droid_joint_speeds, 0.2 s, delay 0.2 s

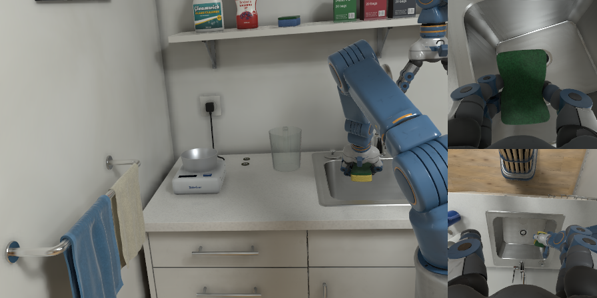R joints -40 36 0 69 -15 88 -48, 441 73 1279, 0 0 -100, 0 100 0, 115, tips 0 -72 116, 15 70 117, -15 70 117. L joints 9 50 3 88 -50 12 107, 656 209 974, 54 -10 -84, -24 -97 -4, 44, tips 0 33 116, 15 -33 118, -15 -33 117. Torso joints 261. Camera -790 423 1514, 94 15 -30, 13 -99 -8

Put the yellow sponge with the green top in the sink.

[0.00, 0.00, 0.00, 0.00, 0.00, 0.00, 0.00, 0.00, 0.000, 0.000, 0.000, 0.000, 0.000, 0.000, 0.000, 0.000, 0.000, -0.06, 0.44, -0.18, -0.35, 0.00, -0.20, 0.04, 0.73, 0.000, 0.000, 0.000, 0.000, -0.005, 0.005, 0.000, -0.005, 0.005, 0.000]
